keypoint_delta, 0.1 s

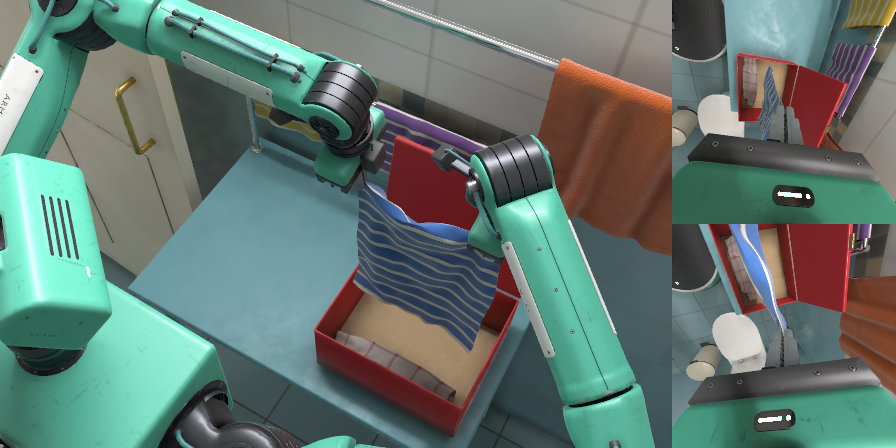R 208 846 560, 13 97 21, 50 -24 83, 2. L 20 847 671, 12 97 20, 50 -24 83, 2. Base. Camera 1328, -1 82 57, 100 1 0

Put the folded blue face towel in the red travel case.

R499503499503498504498500496 L499502499497502496502500503 B500500500
